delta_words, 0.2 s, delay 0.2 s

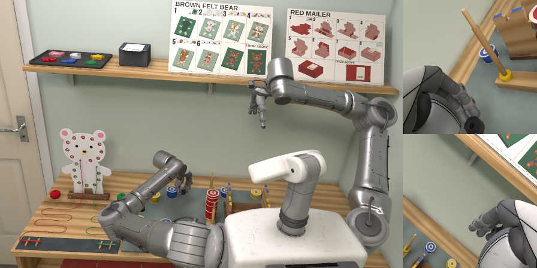R 237 496 1125, 0 100 0, -11 0 99, 104, tips 9 -10 133, 25 112 135, 7 113 135, -11 113 131. L -19 952 1271, 1 100 1, -64 2 -77, 20, tips 16 -32 134, 26 -68 135, 6 -69 135, -11 -44 63. Base. Camera 1058, 3 46 89, 100 -7 0

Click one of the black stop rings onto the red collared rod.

R right 0 tipaway 0 L right 47 up 87 near 33 tipaway 0 close 15t500487497i499506499m500507498r500499497 B500500500
